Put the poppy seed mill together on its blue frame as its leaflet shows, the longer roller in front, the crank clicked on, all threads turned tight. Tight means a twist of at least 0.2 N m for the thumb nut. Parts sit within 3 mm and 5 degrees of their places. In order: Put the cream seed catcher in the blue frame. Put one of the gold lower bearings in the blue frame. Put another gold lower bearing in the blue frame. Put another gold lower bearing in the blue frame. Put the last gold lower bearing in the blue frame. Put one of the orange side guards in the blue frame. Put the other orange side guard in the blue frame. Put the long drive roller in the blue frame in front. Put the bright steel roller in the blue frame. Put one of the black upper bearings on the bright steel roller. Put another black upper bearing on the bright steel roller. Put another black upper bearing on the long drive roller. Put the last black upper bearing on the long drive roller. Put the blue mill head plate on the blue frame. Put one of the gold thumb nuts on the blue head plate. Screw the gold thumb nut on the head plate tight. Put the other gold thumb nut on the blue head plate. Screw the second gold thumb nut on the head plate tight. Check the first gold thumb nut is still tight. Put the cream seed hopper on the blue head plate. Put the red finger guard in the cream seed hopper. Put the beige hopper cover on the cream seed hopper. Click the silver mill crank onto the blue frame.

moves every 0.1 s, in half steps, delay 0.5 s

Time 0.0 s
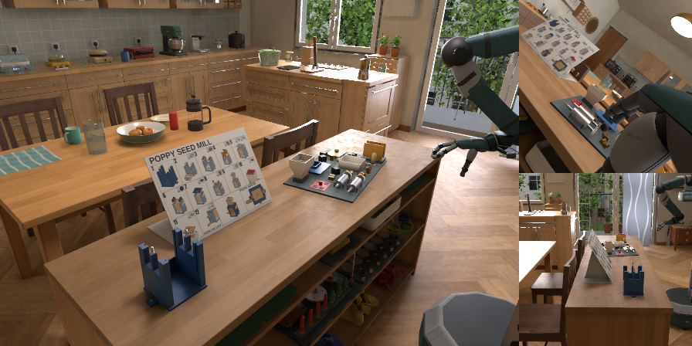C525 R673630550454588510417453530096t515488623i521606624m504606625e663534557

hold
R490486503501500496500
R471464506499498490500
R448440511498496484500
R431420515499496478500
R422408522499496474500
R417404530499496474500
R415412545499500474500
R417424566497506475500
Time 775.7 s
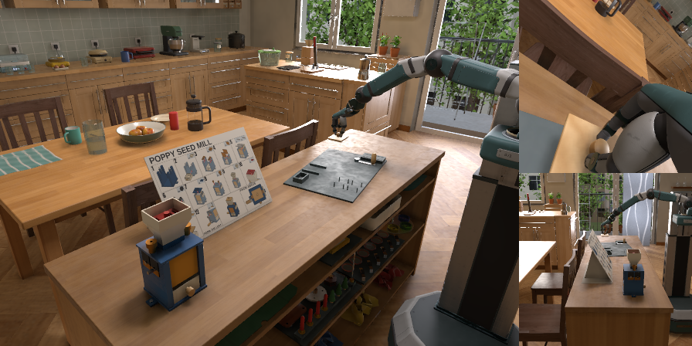C525 R597636667500600501443500582008t515530624i515561625m507544567e661543580

R564412440498504500500
R583444424498504500500
R592474417498506500500
R592492417498506498500
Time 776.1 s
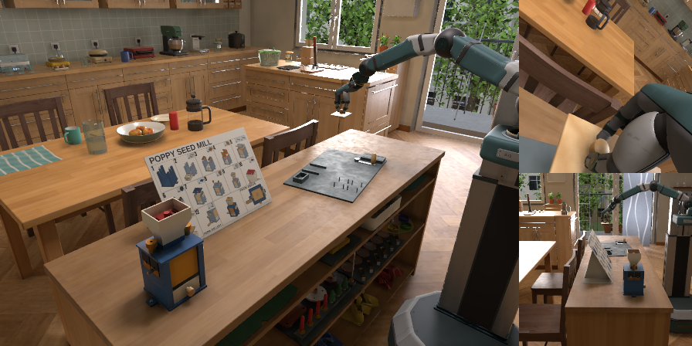C525 R598607666500600501443500582008t515530624i515562625m507544563e664526575

R582500426498504498500
R564502442498504498500
R546502460
R525502481498502500500
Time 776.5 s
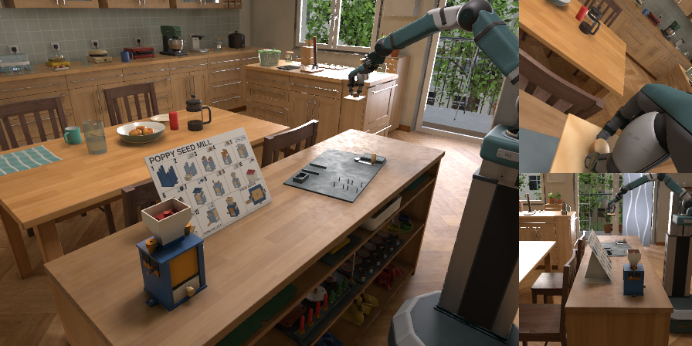C525 R611588654500600501445499584008t515530624i515562625m507544563e675504562

R509502495498502500500
hold
hold
hold
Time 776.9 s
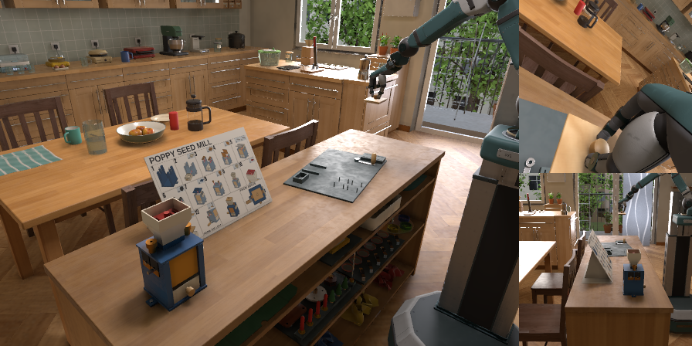C525 R629587638500600501449499586008t515530624i515562625m507544563e685491549

B502500500
B506500500
B510500500
B515500500
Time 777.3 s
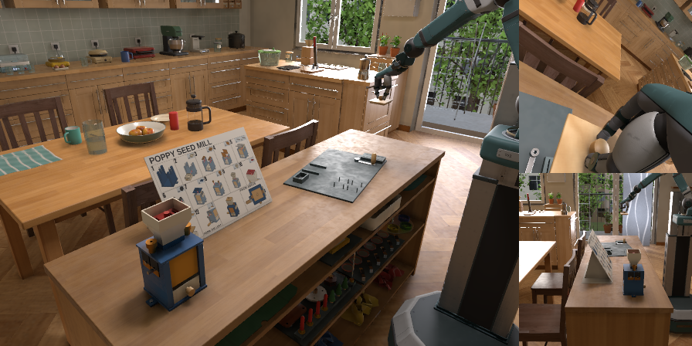C525 R632587635500600500450500586008t515530624i515562625m507544563e687489546

B519500499
B524500499
B528500500
B532500500
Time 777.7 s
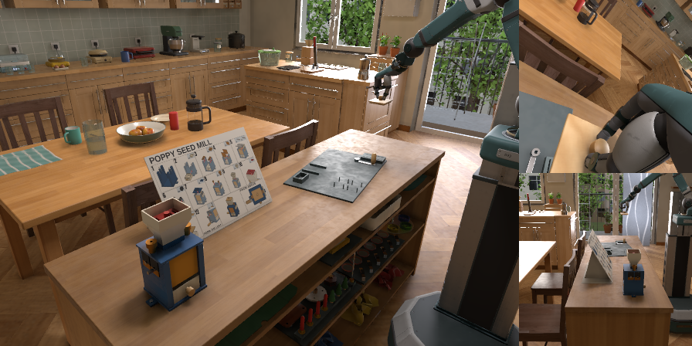C525 R631587635500600500450500586008t515530624i515562625m507544563e686489546

B535500500
B539500499
B543500499
B547500499
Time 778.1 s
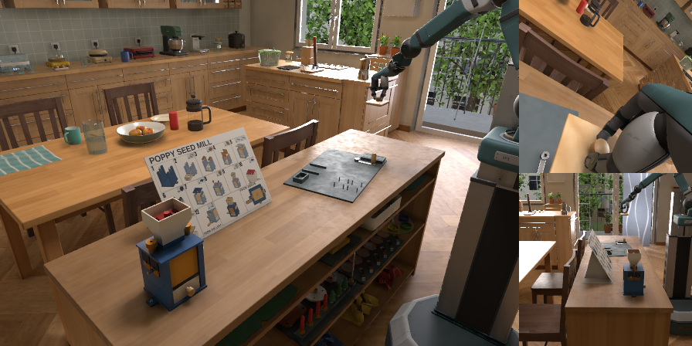C525 R626587629500600500450500586008t515530624i515562625m507544563e681489540

B550500500
B553500500
B556500499
B559500499
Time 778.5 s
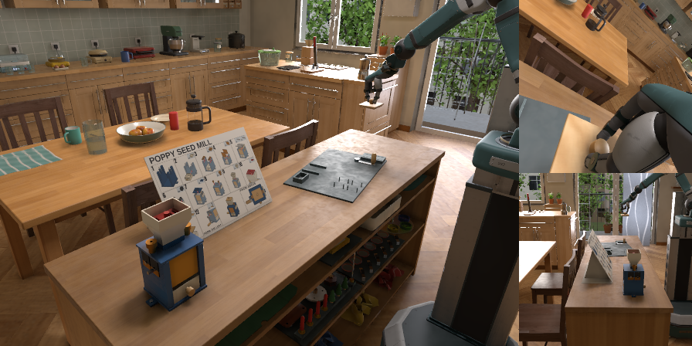C525 R616587618500600500450500587008t515530624i515562625m507544563e670489528

B561500499
B564500499
B566500499
B568500499
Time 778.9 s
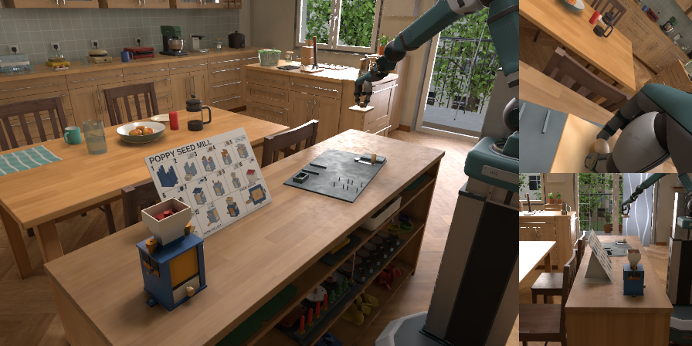C525 R601587601500600500450500587008t515530624i515562625m507544563e656489512

B570500499
B571500499
B572500499
B573500499
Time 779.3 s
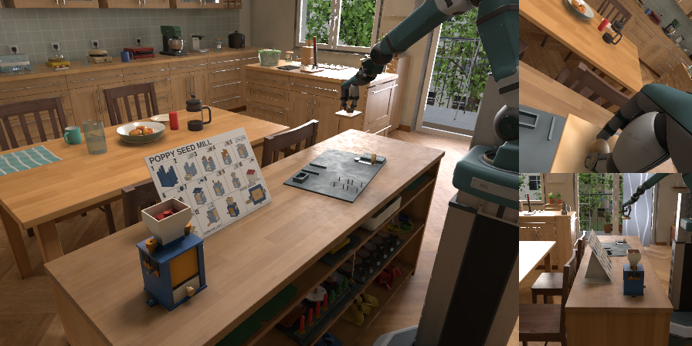C525 R583587582500600500450500587008t515530624i515562625m507544563e637489493

B574500499
B575500499
B575500499
B574500499
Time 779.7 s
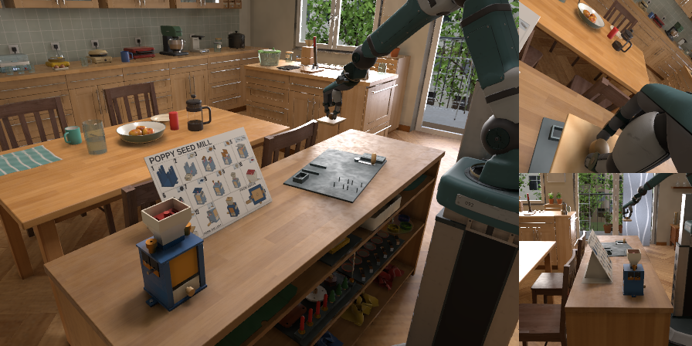C525 R562587559500600500450500587008t515530624i515562625m507544563e617489470

B574500499
B574500499
B573500499
B571500499
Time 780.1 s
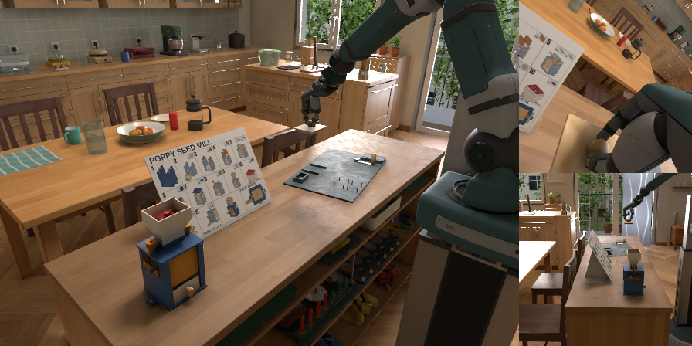C525 R540587536500600500451500587008t515530624i515562625m507544563e595489446

B570500499
B569500500
B567500500
B565500499
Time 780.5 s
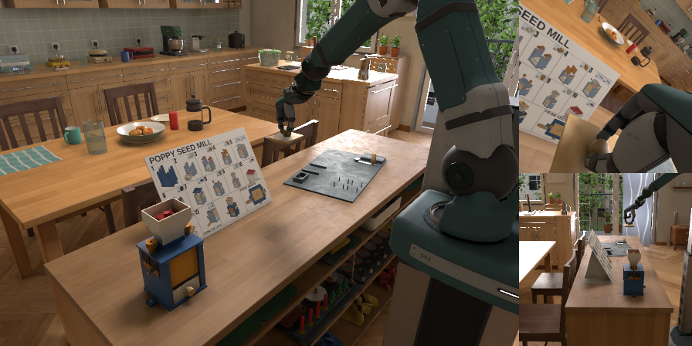C525 R518587512500600500451500587008t515530624i515562625m507544563e572489422

B563500499
B560500499
B557500499
B554500499
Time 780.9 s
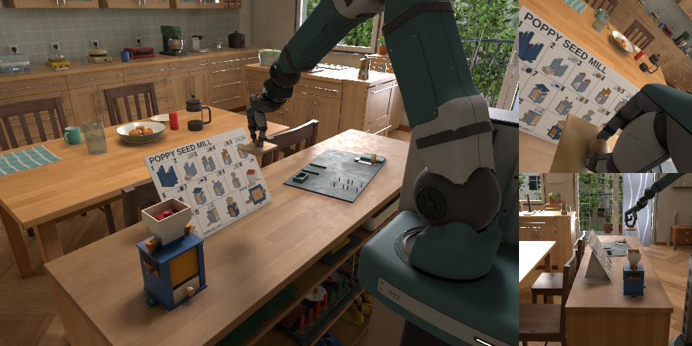C525 R497587489500600500451500587008t515530624i515562625m507544563e551489400

B551500499
B548500500
B544500500
B540500500
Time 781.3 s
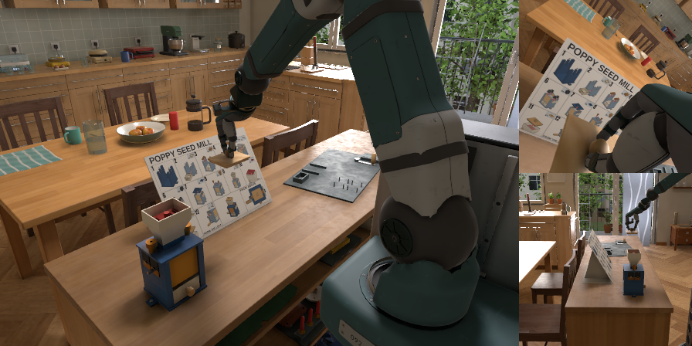C525 R478587469501600500451500587008t515530624i515562625m507544563e532489379

B537500499
B533500499
B529500500
B525500500
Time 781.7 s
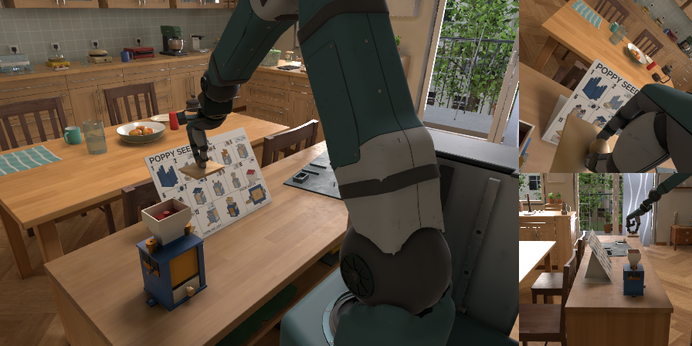C525 R463587453501600500451500587008t515530624i515562625m507544563e516489363

B521500500
Rt502509498m500501500 B517500500
B512500500
B508500500
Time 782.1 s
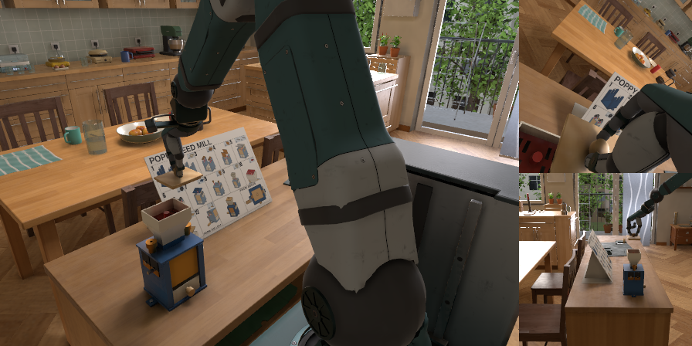C525 R452587441501600500452500588008t515530624i515562625m507544563e505489351

hold
hold
hold
hold
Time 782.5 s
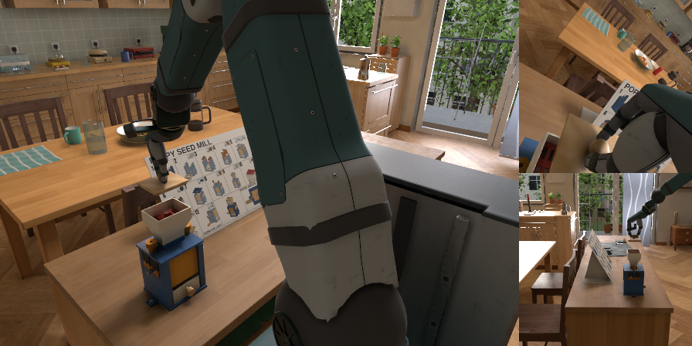C525 R445587434501600500452500588008t515530624i515562625m507544563e498489344

hold
R503516504489502494500
R509532509477504489500
R507544509483502492500
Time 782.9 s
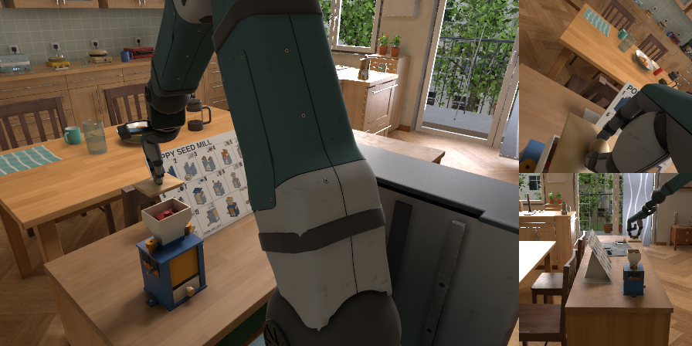C525 R444587432501600500452500588008t516530624i515562625m507545563e497489342

R501544504
R500526498498500500500
hold
R500500500500500500500
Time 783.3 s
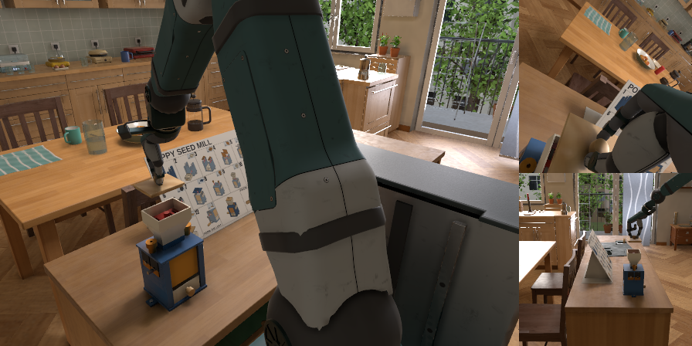C525 R444589433502600497452504588008t516530624i515562625m507545563e496490344

hold
R502500500
R502500502502496498500
R499502504504492499500t500509497
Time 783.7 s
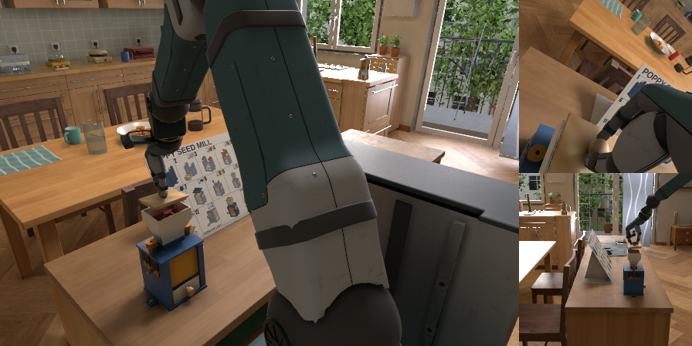C525 R445597433506599489454513588008t516530624i515562625m507545563e494494350

hold
hold
R502498500500500500500
hold
R500502500
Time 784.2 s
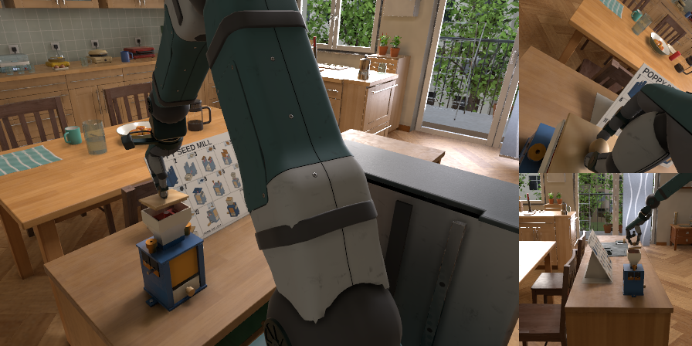C525 R445597434507599489453512587008t516530624i515562625m507545563e494494350

R500512500502502502500
R502522500503504504500
R502520500
R500512500
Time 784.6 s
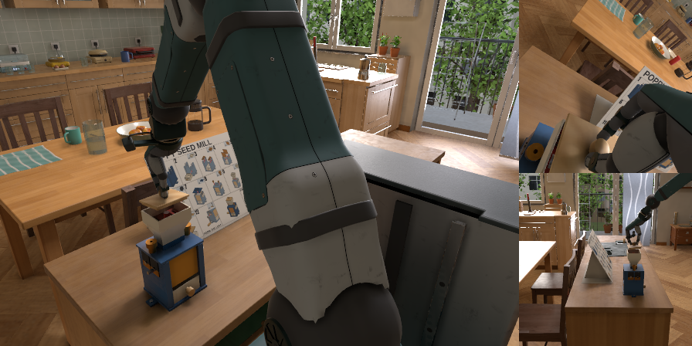C525 R445597434507599491451512586008t515530624i515562625m507545563e494494350

R500508500
R500506500
R502504500
hold
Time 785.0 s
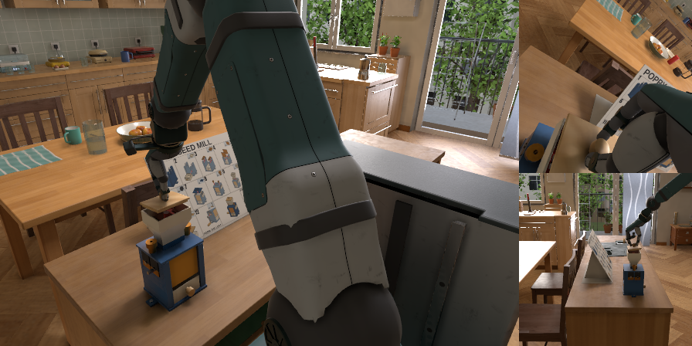C525 R445600434506600492452510587008t515530624i515562625m507545563e493495350

R504500503
R501500504
R499500506
R497500504
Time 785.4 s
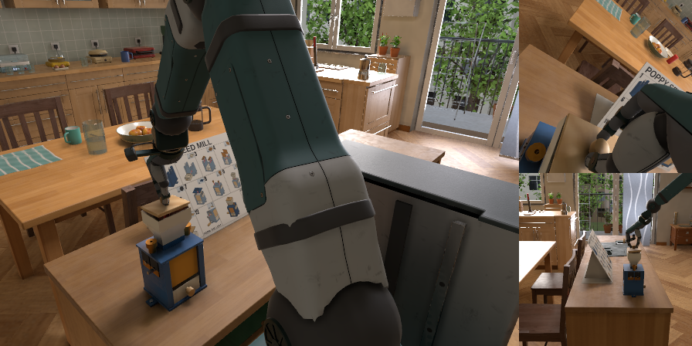C525 R445602434505600492452509587008t515530624i515562625m507545563e493495351

R498504500506500503500
R501506496511500506500
R503506494513500508500
R503506494511500506500
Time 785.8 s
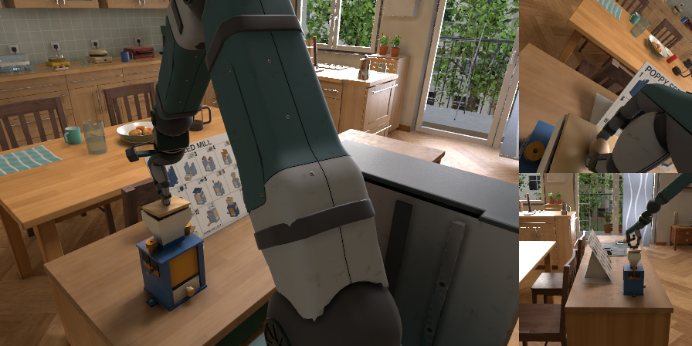C525 R446602435506600492452509587008t515530624i515562625m507545563e493496352

R503506496506500503500
hold
hold
Rt500506498i501494498
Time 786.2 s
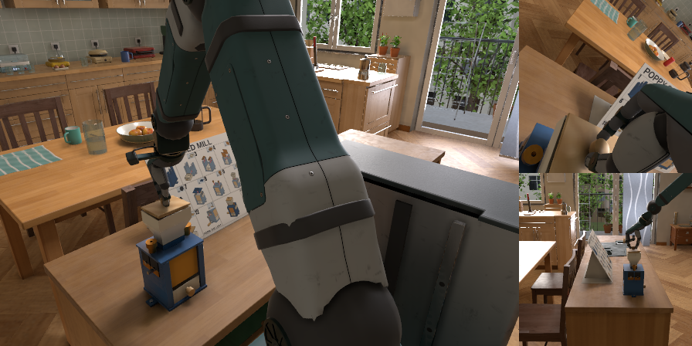C525 R445603435503600496452505588008t515530624i515562625m507545563e493495351

Rt500502500i500498500
Rt500499500i500501500
Rt500497500i500503500
Rt500495500i500504500
hold
Rt500499500i500504500m500499503
Rt500499500m500499507
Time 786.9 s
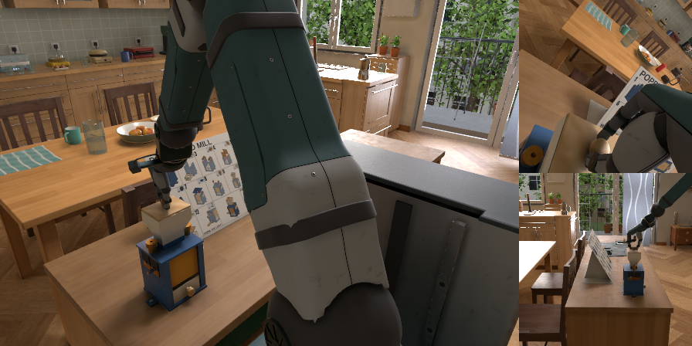C525 R446604434501600502452499588009t515530624i515563626m507545563e493495350

R500496500m499498507
R500482498m499500506
R500464498m500500502
R500448500m500500502
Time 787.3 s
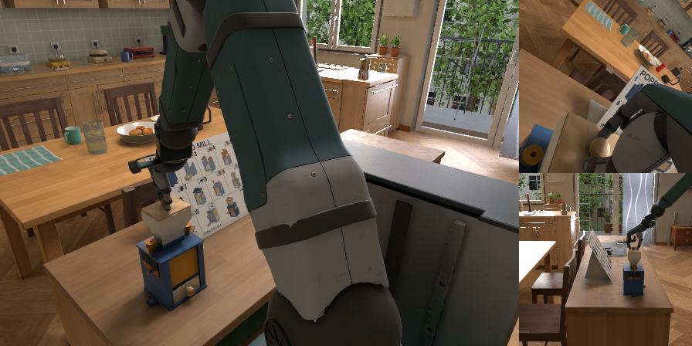C525 R446604434501600501452499588016t515525624i515567626m507545563e493495351

R500440500m500500502
R500446500m500500502
R500458500m500501502
R500476500
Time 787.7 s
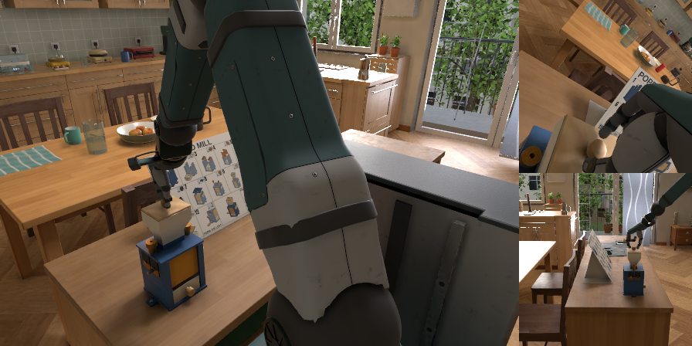C525 R446602434501600502452499588017t515525624i515569626m506543571e494494350

hold
hold
hold
hold
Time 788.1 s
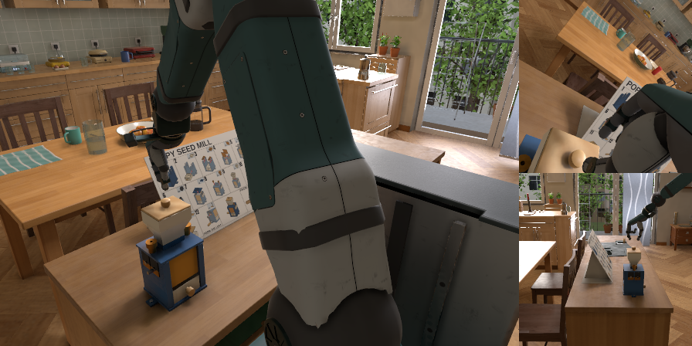C525 R446590434501600502452499588017t515525624i515569626m506543573e497490344

R476502481504488499500t500497501i500502500
R449504461509476495500
R421506439513464492500t500498500i500502500
R403506425515454490500
R394506416519448490500
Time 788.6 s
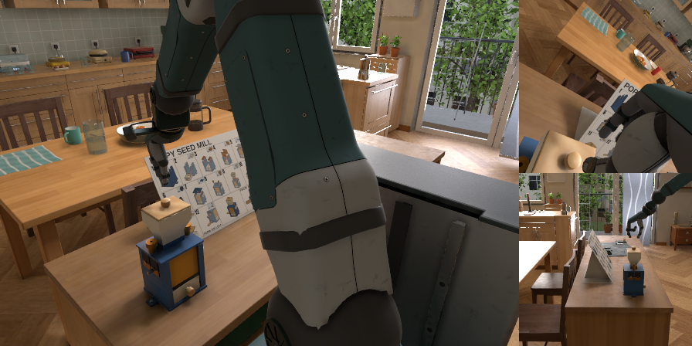C525 R446588434501600501452499588017t515525624i515569626m506544574e497489343

R389508411521446491500
R385508408521446491500
R385508406521448491500
R387508407521448493500
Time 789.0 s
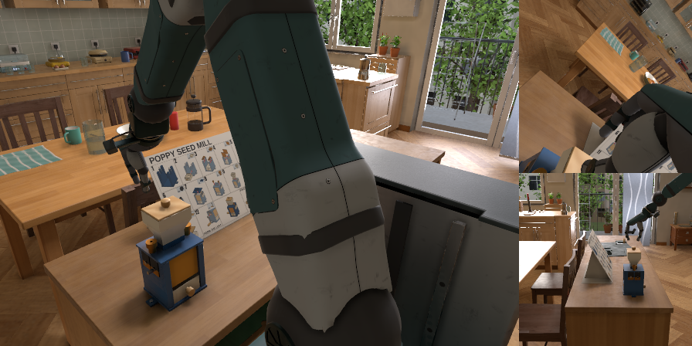C525 R433589425504599510434496575021t515522624i515571626m506544574e495489340

R387510405523450495500
R385508404525450497500
R387508405525452497500
R389510405525454497500
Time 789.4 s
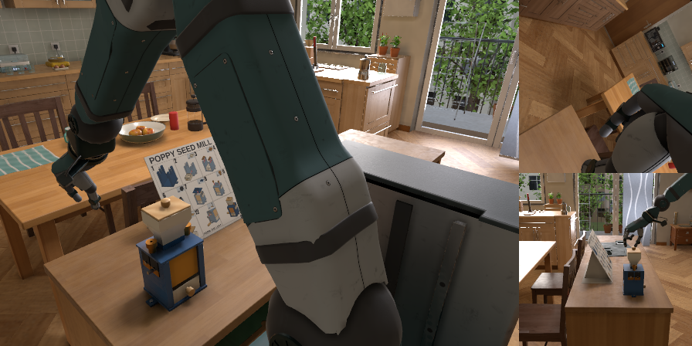C525 R410590407505596528410493542021t515522624i515572626m506544574e488489335

R391510407525454497500
R395510412524458499500
R406508419522462501500
R428506436518472502500
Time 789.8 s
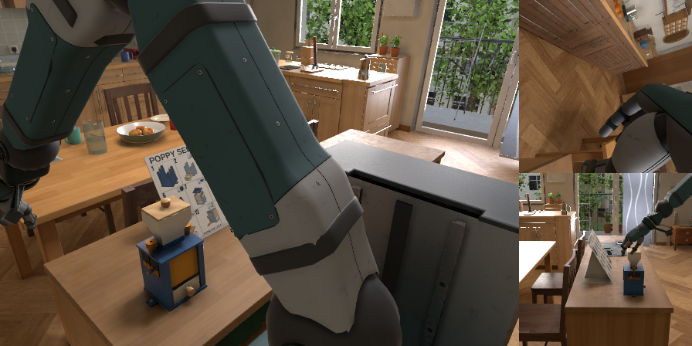C525 R386592389496589545400493504021t515522624i515572626m506544574e479492331

R450504453512480502500
R471502472508490501500
hold
hold
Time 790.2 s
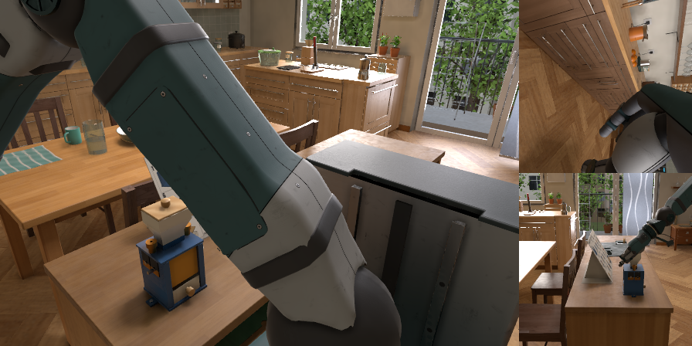C525 R363594371481580557404498471021t515522624i515572626m506544574e467497327

R500500498500500500500
hold
B497500500
B492500500
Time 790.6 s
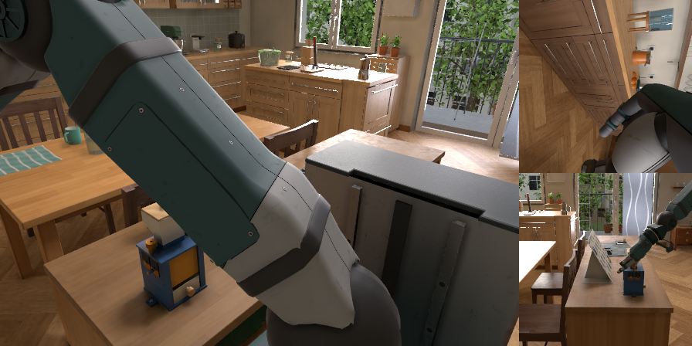C525 R353594364473575561409500460021t515522624i515572626m506544574e461501324

R502498502 B486500500
B480500500
B474500501
B468500501
B463500501
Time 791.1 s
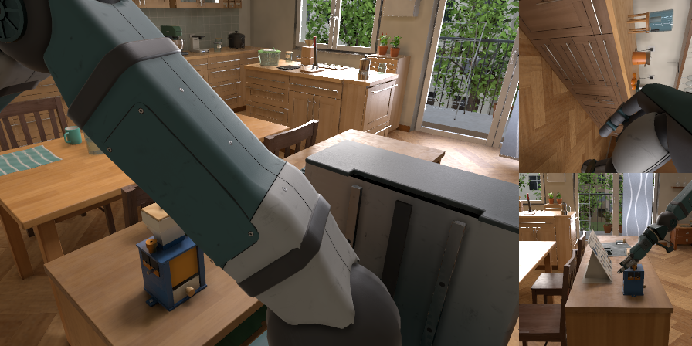C525 R353594363473575561409500459021t515522624i515572626m506544574e461502325

B459500501
B454500502
B449500502
B445500502
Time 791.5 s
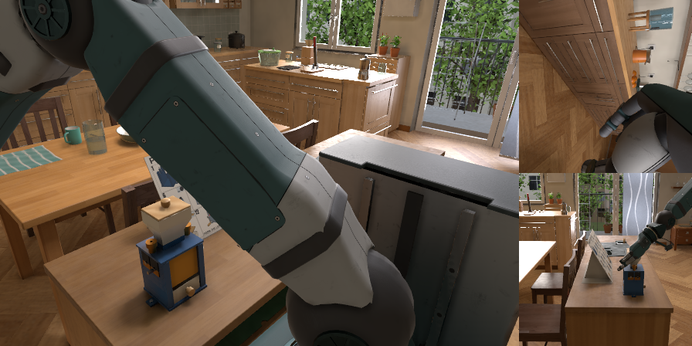C525 R359594370473575561409500459021t515522624i515572626m506544574e467501331

B441500502
B438500502
B435500502
B432500502
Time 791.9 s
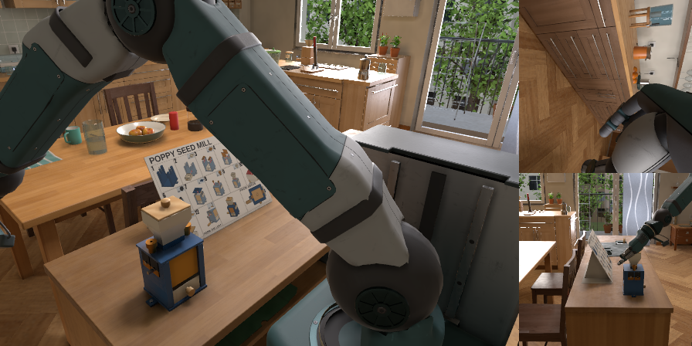C525 R371594382473575561409500459021t515522624i515572626m506544574e480501343

B430500502
B429500502
B428500502
B428500502
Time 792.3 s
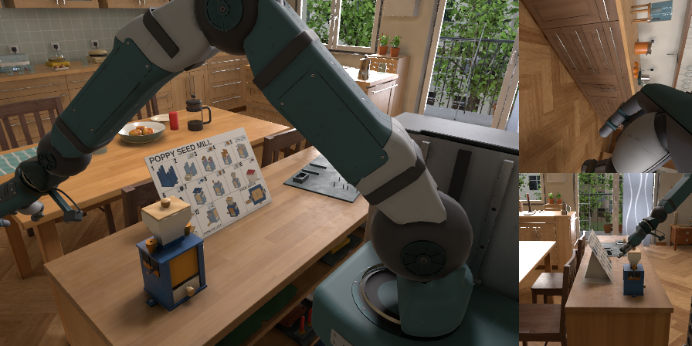C525 R389594400473575561409500459021t515522624i515572626m506544574e497501362

B428500503
B428500503
B428500502
B429500502
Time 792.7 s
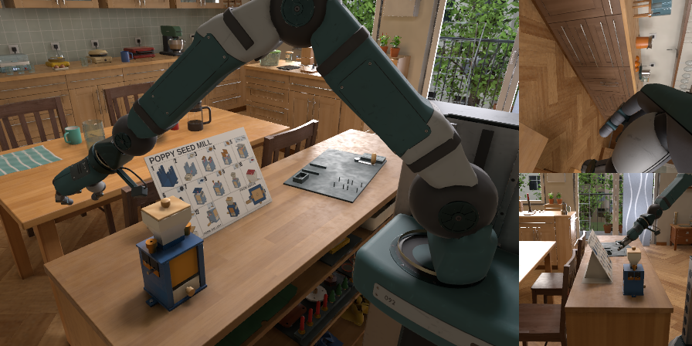C525 R409594421472575560409500458021t515522624i515572626m506544574e518501384

B432500502
B434499502
B436499502
B440500500
